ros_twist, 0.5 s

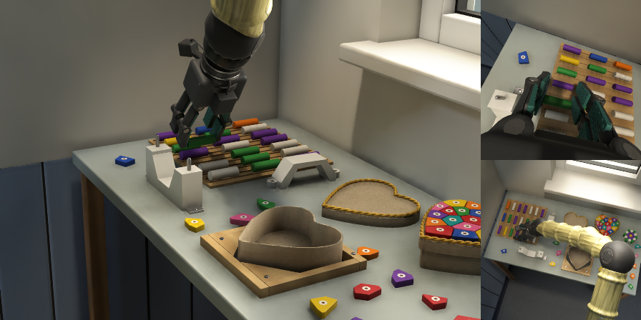R 825 -50 872, 23 53 -82, 92 -38 1, 49. Camera -123 -899 1295, 73 58 -35, 63 -78 1

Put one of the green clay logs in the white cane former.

twist: {linear: {x: -0.157, y: -0.066, z: 0.058}, angular: {x: 0.00, y: 0.00, z: 0.00}}
gripper: {position: 0.048}
